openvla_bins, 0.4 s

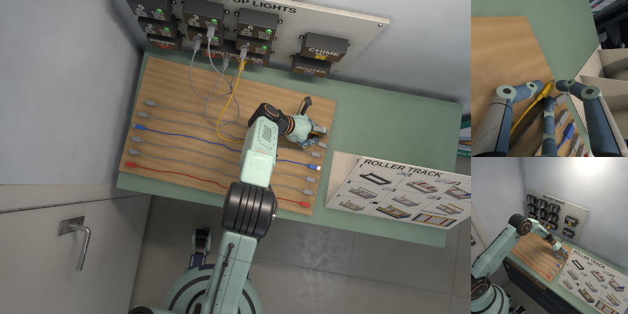R 274 -81 1142, 76 10 64, 26 86 -44, 25, tips 0 -21 146, 18 10 147, -18 10 146. Base. Camera 2015, 2 -8 -100

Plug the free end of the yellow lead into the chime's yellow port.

130 129 128 128 127 127 50 128 128 128 128 128 128 128 129 128 128 128 128
